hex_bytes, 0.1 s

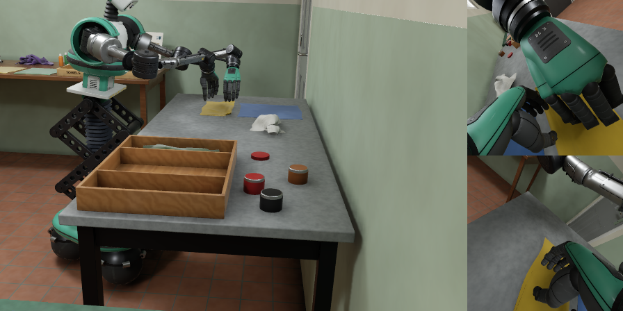R -114 431 2141, 1 100 -1, 7 1 100, 42, tips 15 18 124, 21 75 125, 4 75 125, -12 76 121, -28 78 109. L -14 430 2134, 0 100 0, 8 0 100, 42, tips 15 -18 124, 21 -75 125, 4 -75 125, -12 -76 121, -28 -78 109. Base. Camera 1325, 1 32 95, 100 -3 0

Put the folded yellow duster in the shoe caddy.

7FD8028238008008009148008008008008008008008008008008008008008008007FA7FC8268008008008FC800800800800800800800800800800800800800800800800800800
